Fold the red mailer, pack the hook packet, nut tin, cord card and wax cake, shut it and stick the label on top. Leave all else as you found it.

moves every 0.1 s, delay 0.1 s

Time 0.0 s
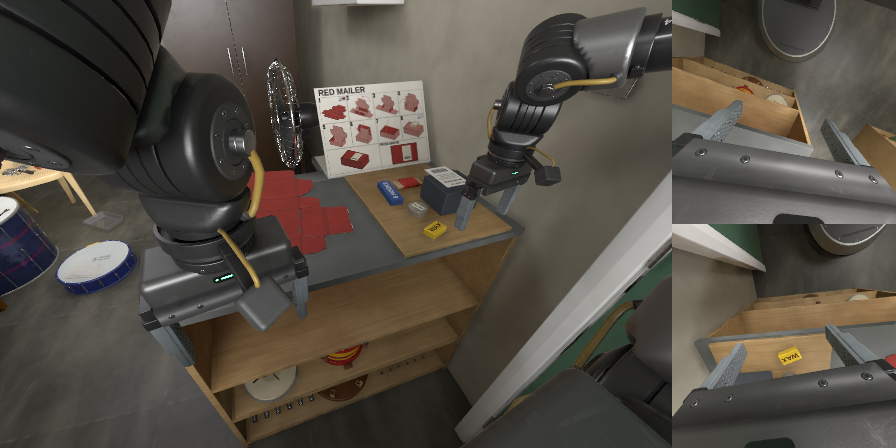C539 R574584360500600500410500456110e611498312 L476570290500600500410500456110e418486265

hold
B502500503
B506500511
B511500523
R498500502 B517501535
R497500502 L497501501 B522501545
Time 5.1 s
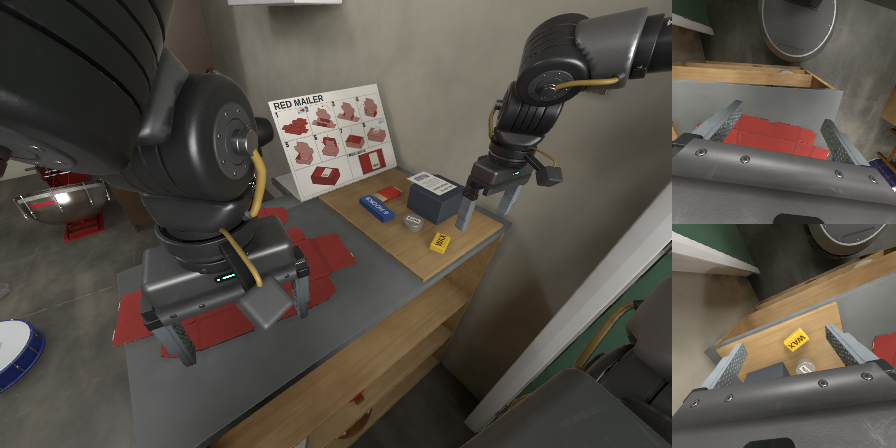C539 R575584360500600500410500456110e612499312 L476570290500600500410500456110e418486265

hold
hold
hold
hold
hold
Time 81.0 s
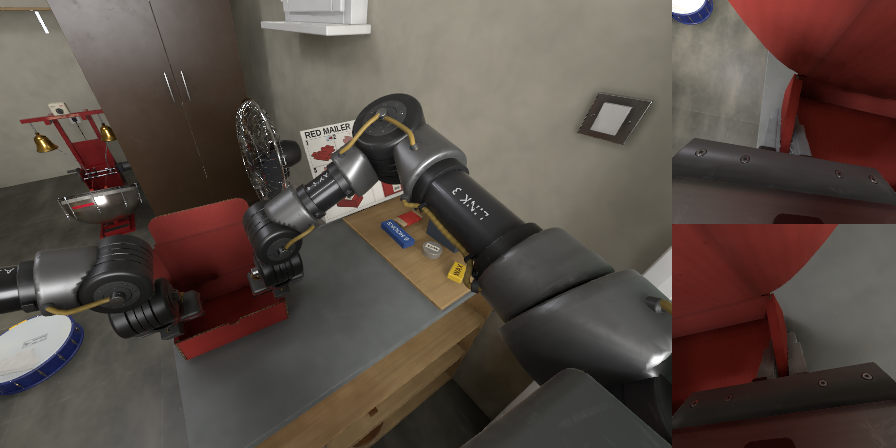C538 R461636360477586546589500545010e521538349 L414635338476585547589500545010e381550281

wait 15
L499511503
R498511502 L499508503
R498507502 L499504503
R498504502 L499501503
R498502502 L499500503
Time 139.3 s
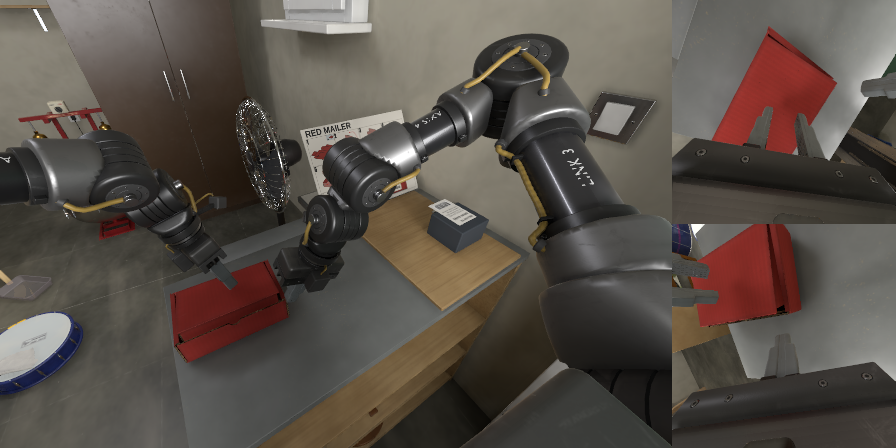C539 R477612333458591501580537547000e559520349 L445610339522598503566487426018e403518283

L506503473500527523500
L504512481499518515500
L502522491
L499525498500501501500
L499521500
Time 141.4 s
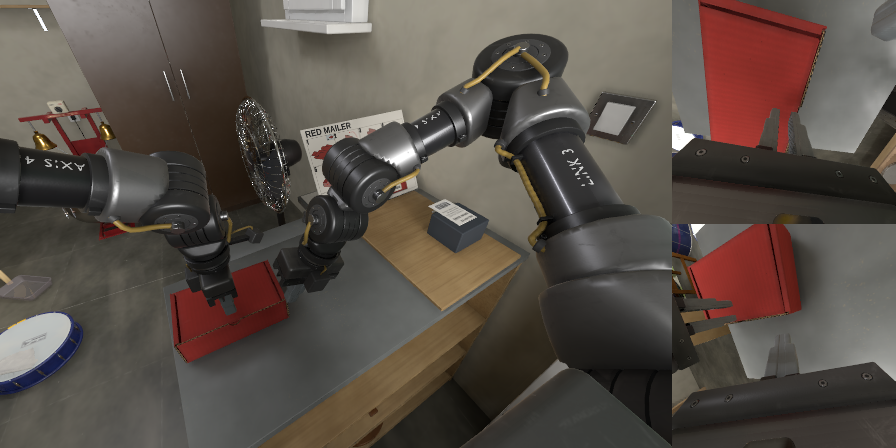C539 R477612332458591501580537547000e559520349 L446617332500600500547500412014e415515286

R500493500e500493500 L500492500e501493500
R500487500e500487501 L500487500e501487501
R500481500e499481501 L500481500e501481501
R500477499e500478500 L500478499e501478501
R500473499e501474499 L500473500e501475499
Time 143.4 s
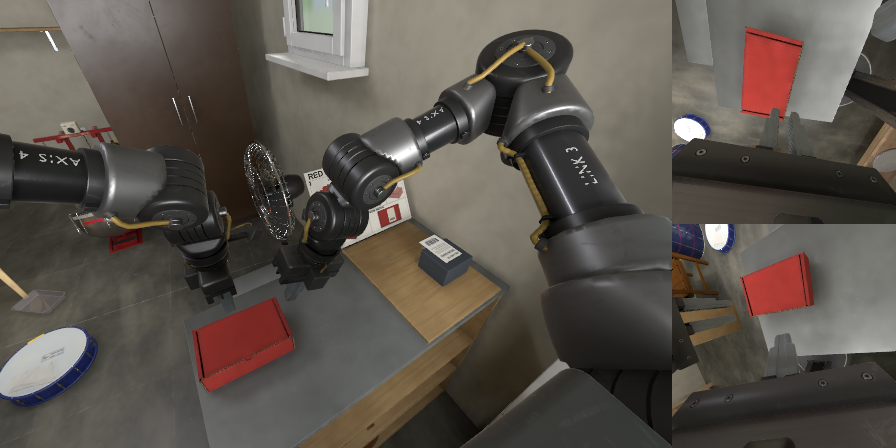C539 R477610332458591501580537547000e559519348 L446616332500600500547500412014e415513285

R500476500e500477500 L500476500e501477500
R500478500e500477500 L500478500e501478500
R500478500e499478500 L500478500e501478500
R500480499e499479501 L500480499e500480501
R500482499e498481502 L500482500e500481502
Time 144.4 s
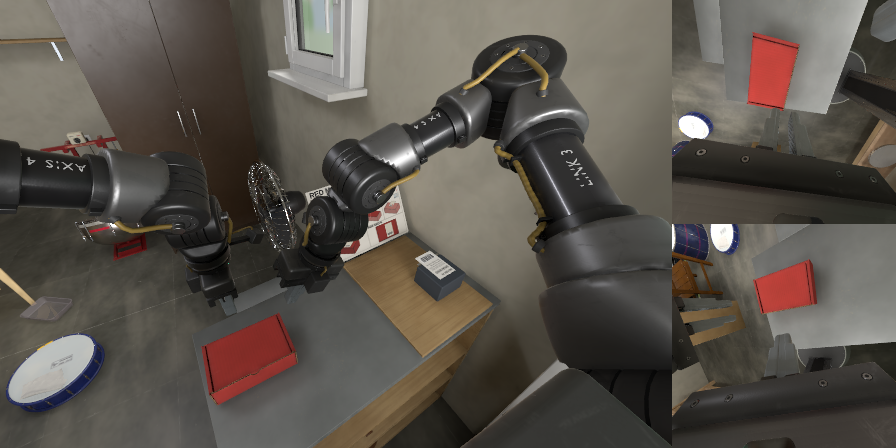C539 R477612332458591501580537547000e559520349 L446617332500600500547500412014e415515286

hold
R509506509 L501518506500500500504e501519510
R517512518 L503538514500500500508e503539518
R523517524 L504551519e504553521
R524518525 L505551521500500501507e507554518
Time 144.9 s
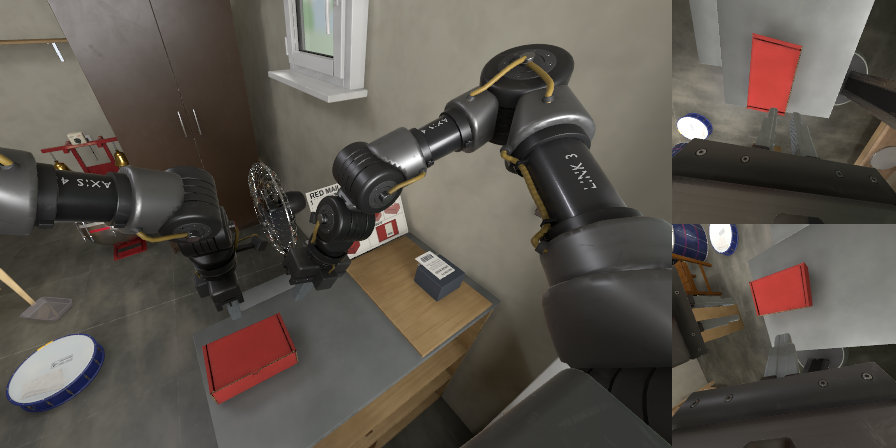C538 R482616338458591502580537547000e566525351 L447629336500600500547500412022e416527292

R525518525 L505551519e508555515
R523516522 L504550517501500500504e511554512
R523516521 L503550516501500500500e514557509
R522516521 L502546516e516555506
R522516523e525521499 L502531511e512538503
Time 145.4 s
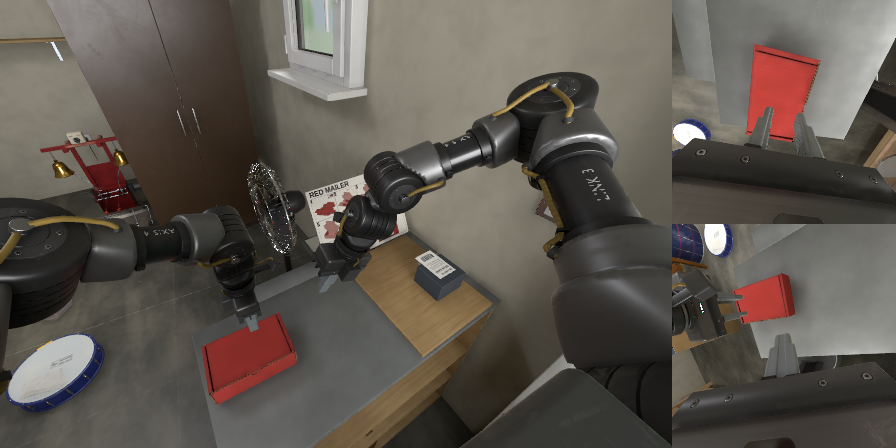C539 R493623348458591501580537547000e576531350 L449651344500600500547500412030e421549297

R524518524e525524498
R524517523
R524516523
R522515522501503501500
R522516524502508502500
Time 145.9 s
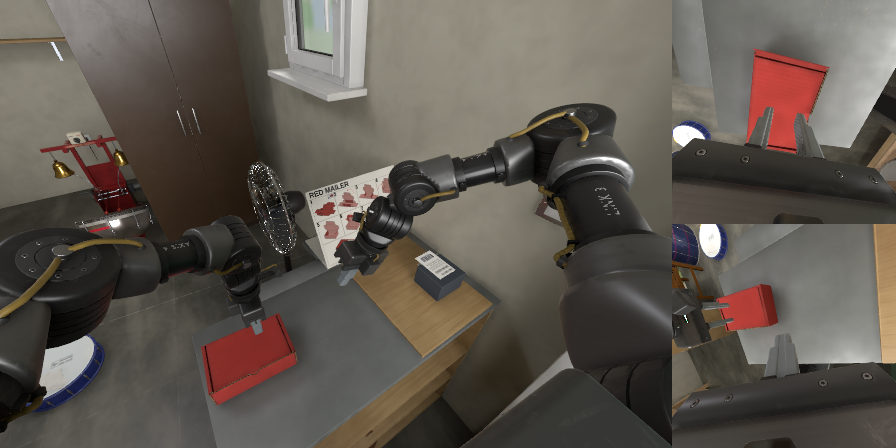C539 R505632361457590502580537546000e589542348 L449657346500600500547500412030e424559297

R522516527506520505500
R522516529509532508500
R524515530511539510500e527523489
R524514529511540511500e521523491
R524513529511540511500e515524493
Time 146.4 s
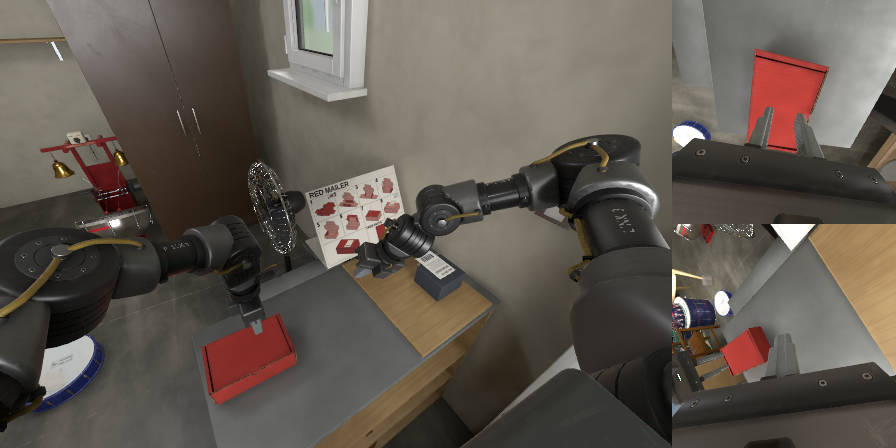C539 R515640373455584531589543514000e600550344 L449657346500600500547500412030e423559297

R525514528511540511510e508524496
R526513529512541511508e500524500
R528514529512541511514e493525503
R528514527511540511500e486525506
R528513526511540511512e480527508
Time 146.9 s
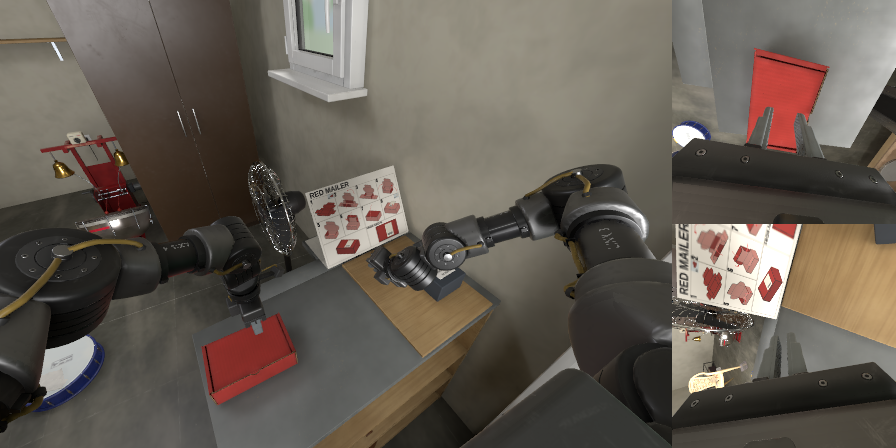C539 R530648389481566573569562462014e601564343 L449657346500600500547500412030e424559297

R528513525512540511500
R527513525512540511508e475549502
R525512522511537510500e476559495
R523509519510533509500
R525510518509532509508
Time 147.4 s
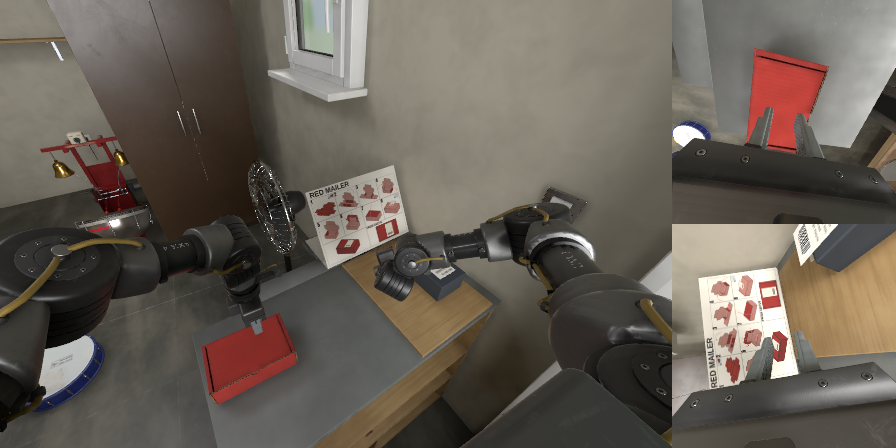C539 R542653399517553583530578445030e593581344 L449657346500600500547500412030e424559297

R528511519510535510500
R530512520511539510500
R531513519511541510500
R530513518511541511500
R528512518511540511500
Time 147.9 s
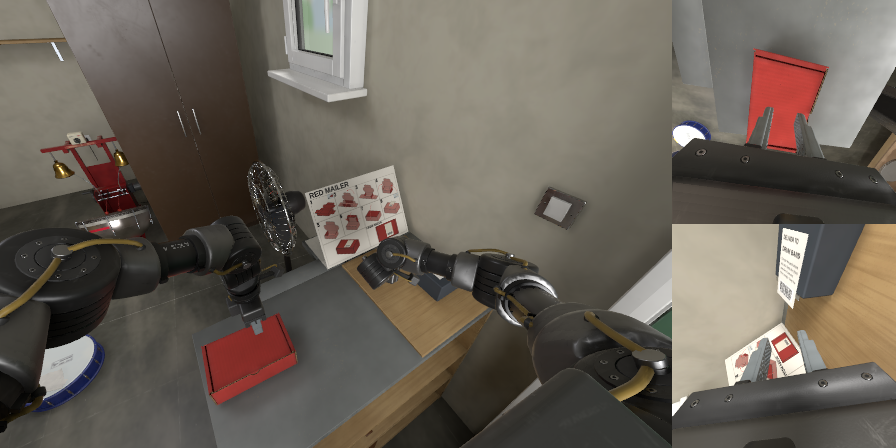C539 R557659409557546568484587454038e583605337 L449657346500600500547500412030e423559297

R523510515510535509503
R513505508506520505500
hold
R499499500501501501500
hold
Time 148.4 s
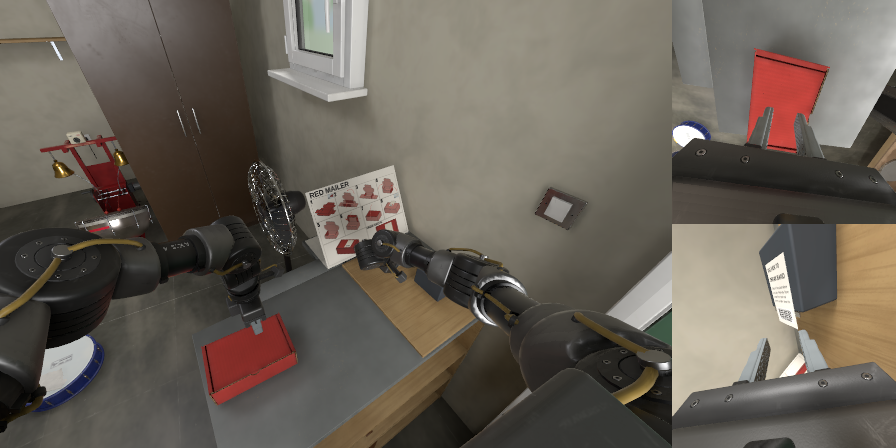C539 R565662414575547547461588475041e570607339 L449657346500600500547500412030e424559297

hold
hold
hold
R499499500
hold
R499498500
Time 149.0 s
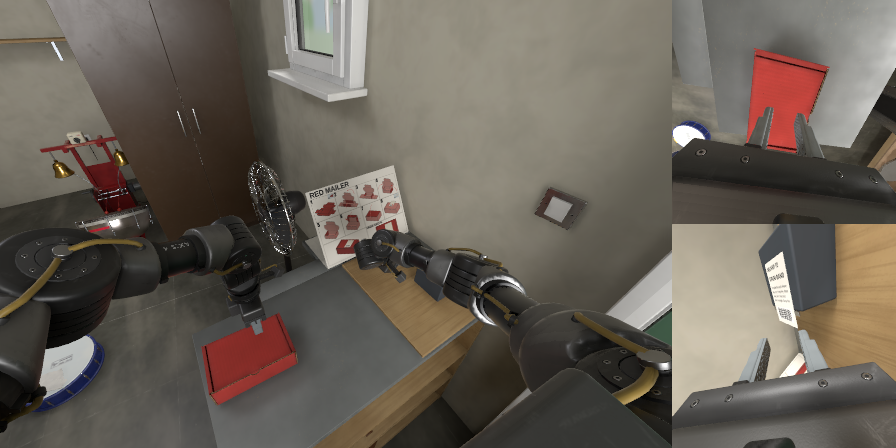C539 R565662414575547546460588475041e570607339 L449657346500600500547500412030e424559297

hold
hold
hold
R505511503
R511520506500499501500
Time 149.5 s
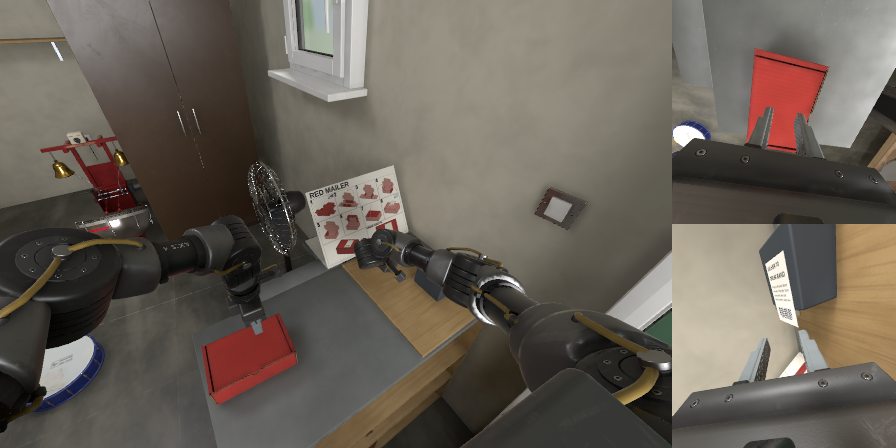C539 R564662414575547547460588475041e569607339 L449657346500600500547500412030e424559297

R516522509
R518518511
R518514512500500500500
R517511510
R512507508
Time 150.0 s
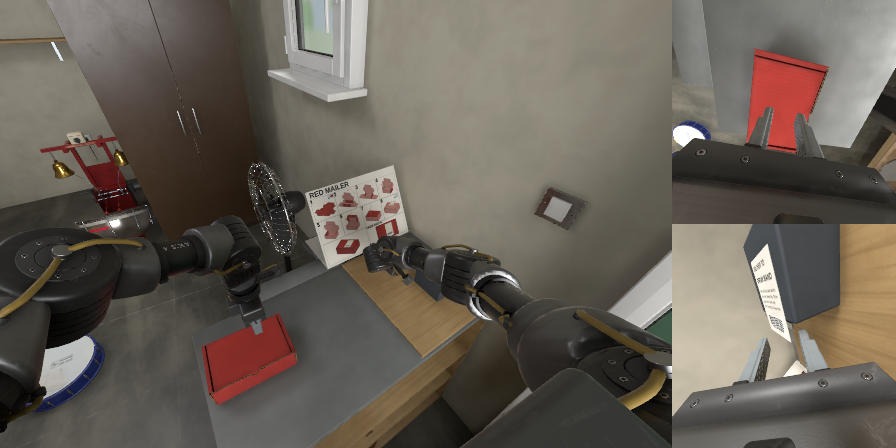C539 R573672420575547547460588475041e566605341 L449657346500600500547500412030e424559297

R509505506
hold
hold
hold
R500500500500500500460
hold
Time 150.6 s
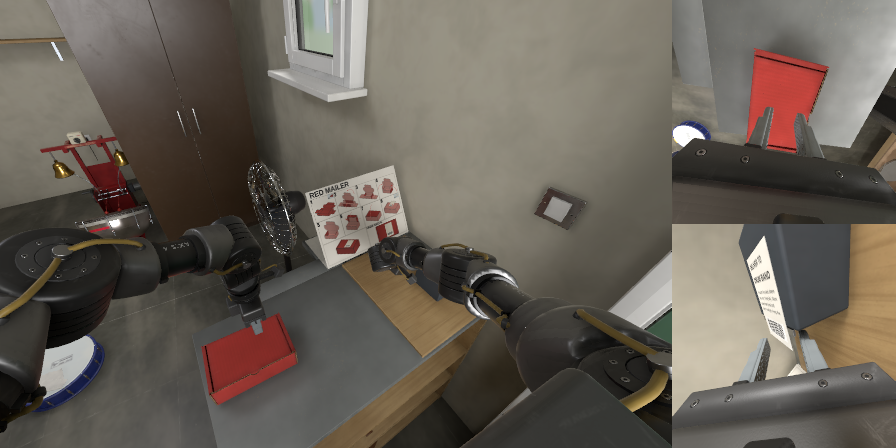C539 R575673421575547547460588475041e566605341 L449657346500600500547500412030e424559297

hold
hold
hold
hold
hold
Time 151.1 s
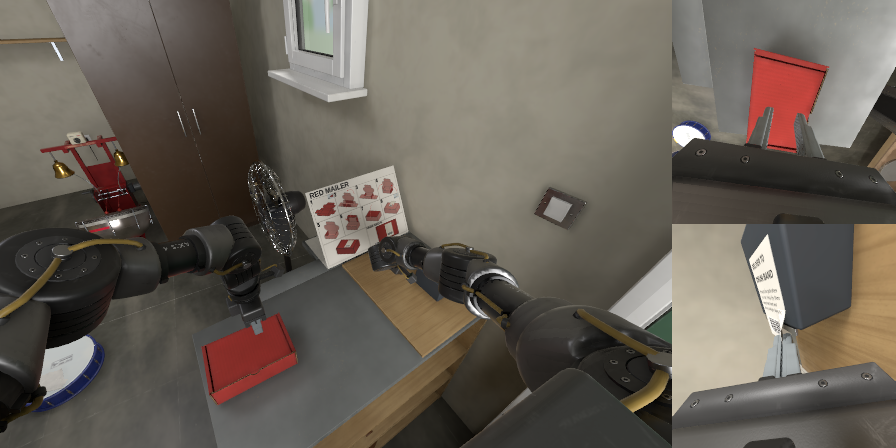C539 R576673422575547547460588475000e565605342 L449657346500600500547500412030e424559298

hold
hold
hold
R498497501
R496490503 L500500500
R493477503e507490505
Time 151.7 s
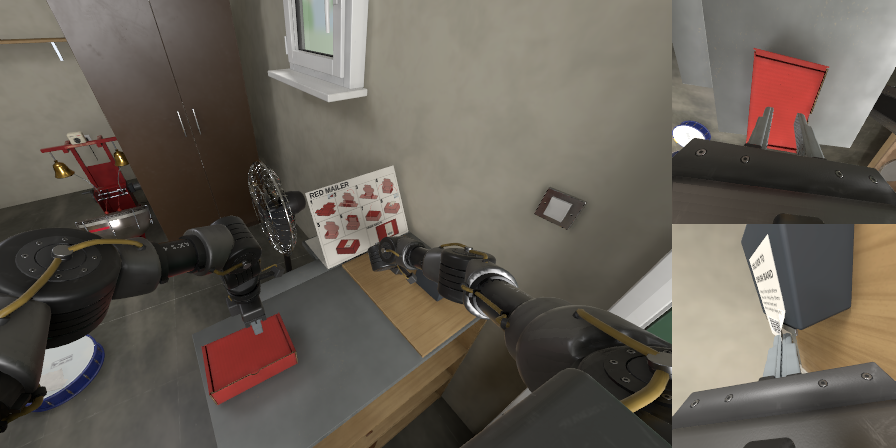C539 R576673422575547547461588475000e565605341 L449657346500600500547500412030e424559297

R488467498
R473468485
R458475474
R445485472501496500500
R439491478503492499500
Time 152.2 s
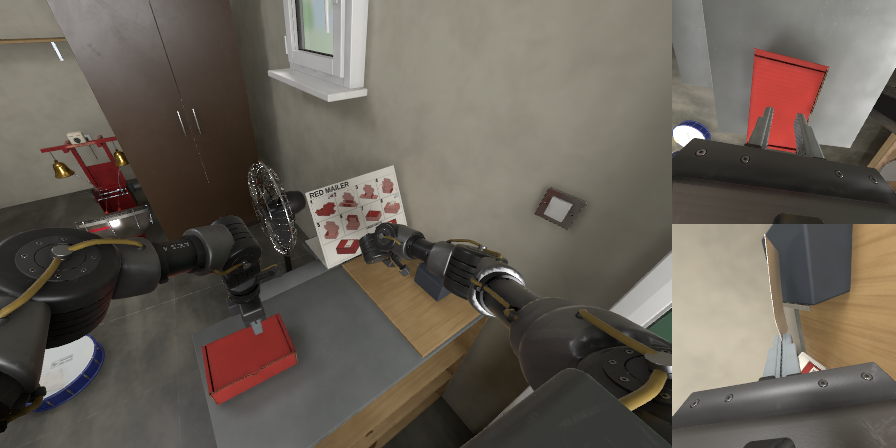C539 R565660417574548547460588475000e569604341 L449657346500600500547500412030e423559297

R433495485505485498500
R430498489506479498500
R429498491507476498500
R431499490507476498500
R430498489507476498500
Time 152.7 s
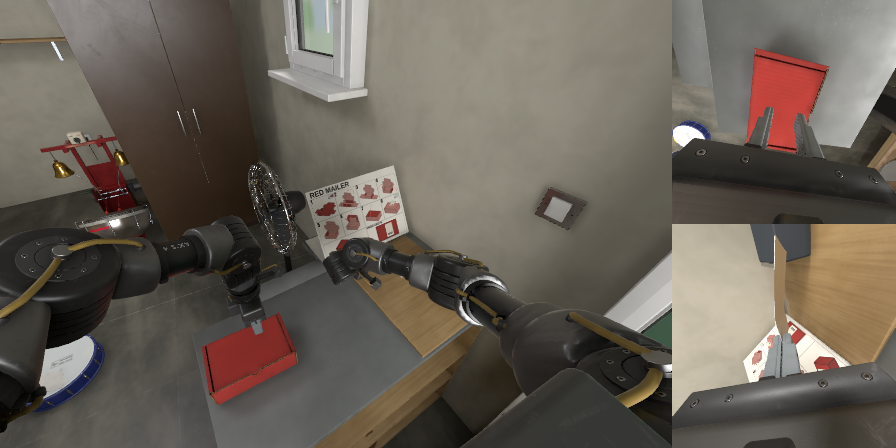C539 R533658410559541569469591472000e561608340 L449657346500600500547500412030e424559297

R432499486506476498500
R433499479506476499500
R436499470506475498500
R443499460507475498500
R450498452507475498500
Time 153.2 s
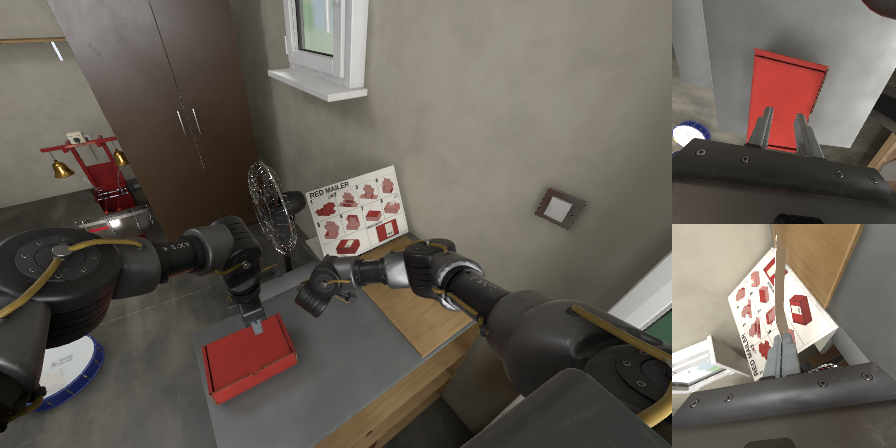C539 R500657401527530591484595473000e547601344 L449657346500600500547500412030e424559297

R457499446506476499500e476494499
R461499443506476499500
R462499441507476498500
R462498441507476498500
R461499440507476498500
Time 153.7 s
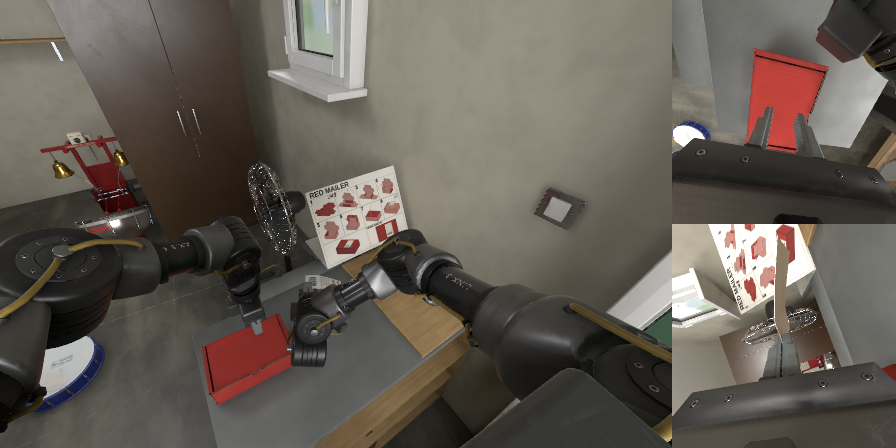C539 R478656375487519597496598480000e535597343 L449657346500600500547500412030e424559297

R460499440507476498500
R459502443505482499500
R455504447504487499500
R452508454
R447510459
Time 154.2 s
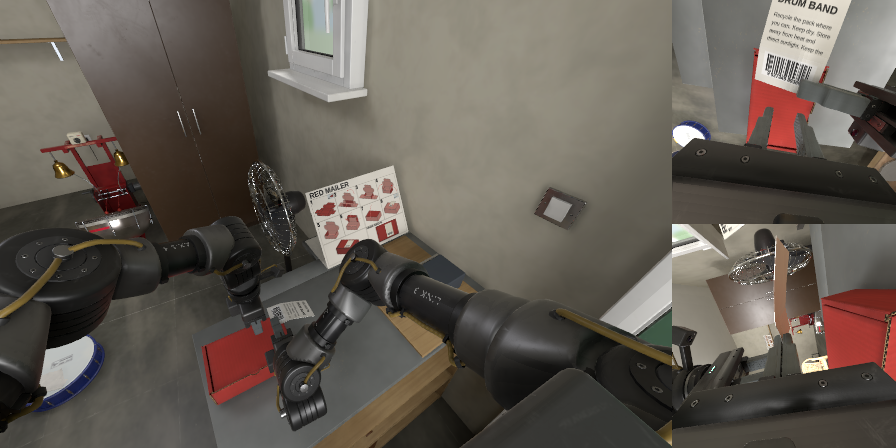C539 R455657345454510588505599491000e512600332 L449657346499600500547500412031e423559297

R441513461
R435514458
R506498503500499500500 L506498502501499498500
R522494509
L522495509503498494500
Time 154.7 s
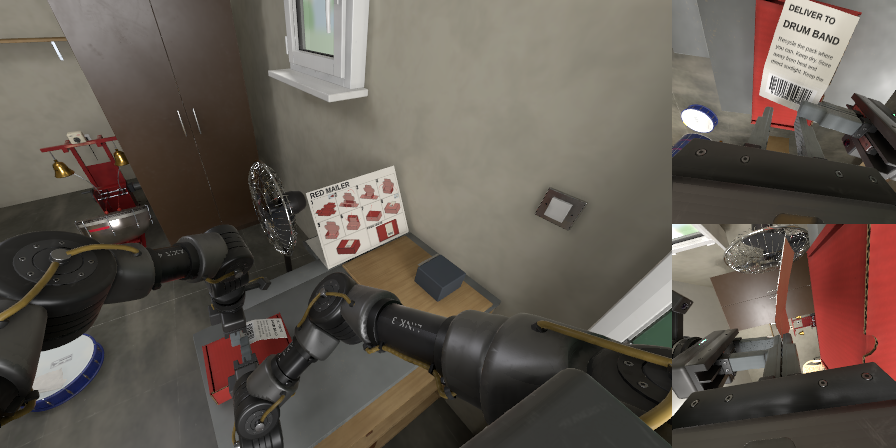C539 R443661339461508592504600493000e504605323 L437661340487599494545501411031e423559297

hold
hold
L495489498503497493500
R495500498 L495477497504496489500
R490501493500499499500 L500472499504497491500
